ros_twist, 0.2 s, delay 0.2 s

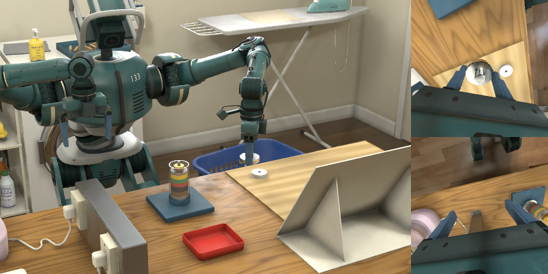R 375 -181 208, 0 0 -100, 0 100 0, 110. L 515 261 120, 0 0 -100, -81 58 0, 57. Base. Camera 2027 -637 902, -83 41 -38, 45 89 0

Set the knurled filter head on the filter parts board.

right_twist: {linear: {x: 0.000, y: 0.000, z: 0.000}, angular: {x: 0.00, y: 0.00, z: 0.00}}
right_gripper: {position: 0.110}
left_twist: {linear: {x: 0.014, y: 0.207, z: -0.085}, angular: {x: -0.03, y: 0.00, z: -0.69}}
left_gripper: {position: 0.047}
cmd_vel: {linear: {x: 0.000, y: 0.000}, angular: {z: 0.00}}
